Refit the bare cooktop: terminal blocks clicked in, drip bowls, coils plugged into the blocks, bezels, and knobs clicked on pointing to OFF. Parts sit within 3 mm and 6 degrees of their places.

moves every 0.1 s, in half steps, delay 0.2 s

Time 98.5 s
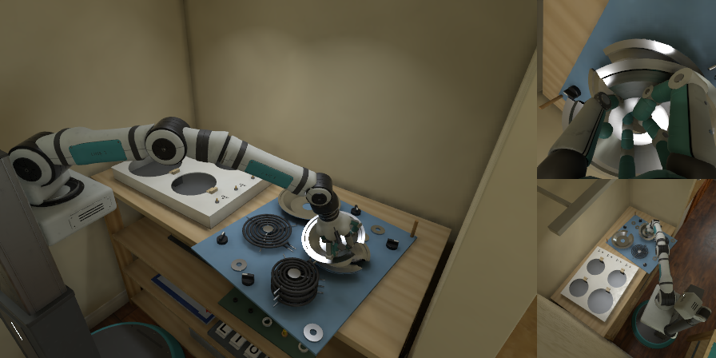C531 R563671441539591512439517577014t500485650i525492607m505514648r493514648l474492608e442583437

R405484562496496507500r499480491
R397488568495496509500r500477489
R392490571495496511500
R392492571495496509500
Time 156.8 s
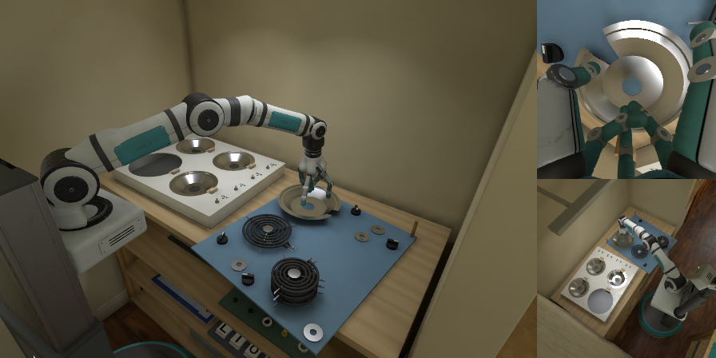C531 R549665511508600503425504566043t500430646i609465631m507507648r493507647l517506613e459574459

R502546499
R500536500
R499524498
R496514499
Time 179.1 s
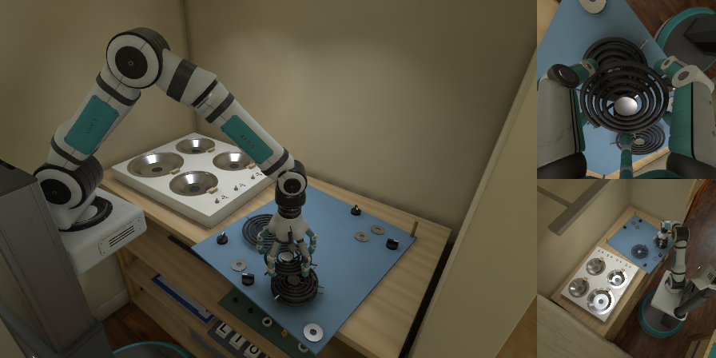C531 R517658417500600500442500581129t500427647i569477647m542558647r457558647l430477647e440529417

R427496594499530502500
R425494593499530502500
R425494593501532502500
R427494594502532501500
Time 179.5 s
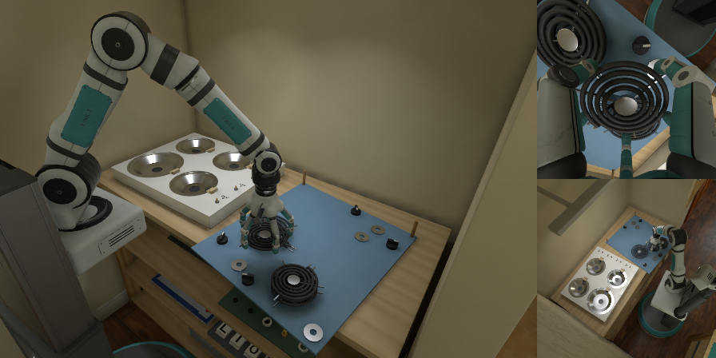C531 R502657438500600499462501592129t500427647i569478647m542558647r457558647l431477647e430523425

R427494594502530501500
R427494594501530502500
R427494594501532502500
R427494594501532502500
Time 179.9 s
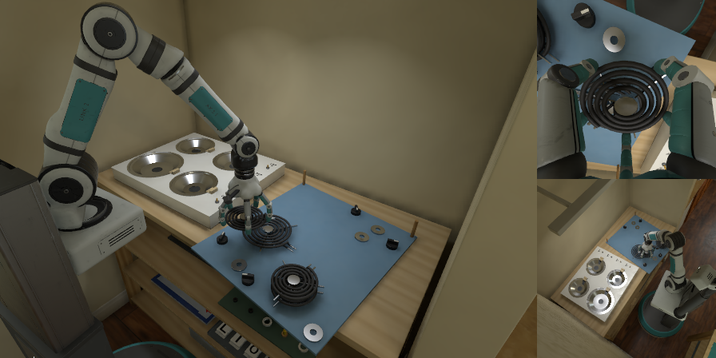C531 R486656459499600499485501599129t500427647i569478647m542558647r457558647l430477647e421520432

R427494594501530502500
R428494592501530502500
R428494592501532502500
R429494594501532502500
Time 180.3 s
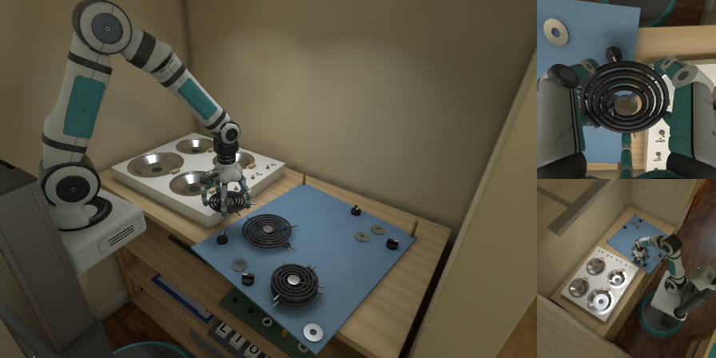C531 R470656480498600499509501600129t500427647i569478647m542558647r457558647l431477647e415519438

R429494594504530501500
R429494594504530501500
R428494592501532502500
R429496594501530502500
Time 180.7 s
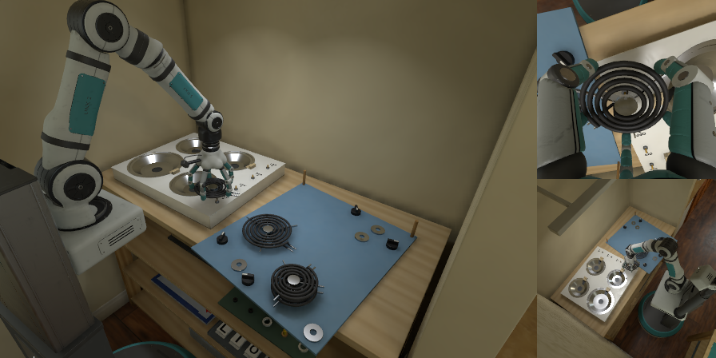C531 R454655501498600500532500595129t500427647i569478647m542558647r457558647l430477647e410519445

R432498593503530503500
R433500589503530503500
R443504575502526501500
R456510560502520501500
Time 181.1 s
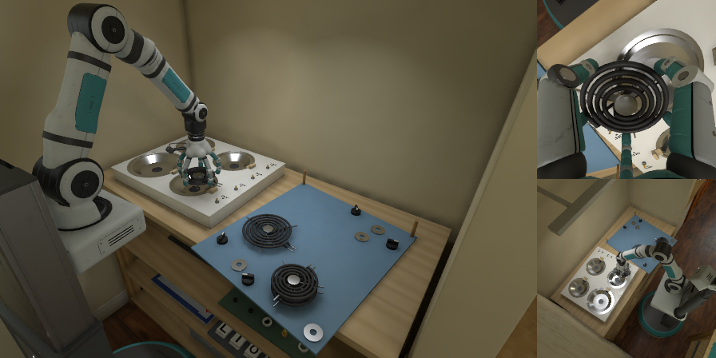C531 R438655521497600502553500585129t500427647i569478647m542558647r457558647l431477647e406522454

R473516536501512502500
R489516516501506502500
R498508506i465511497m479470497r522471498l535512498
hold
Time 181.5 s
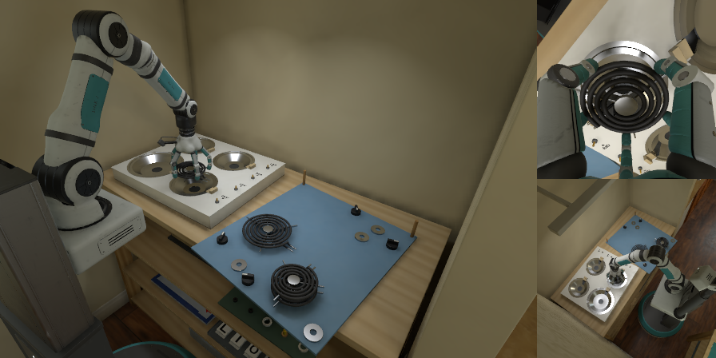C531 R428658535497600502566501576129t500427647i569478647m542558647r457558647l431477647e403526463

hold
R501496496
hold
hold
R501496496
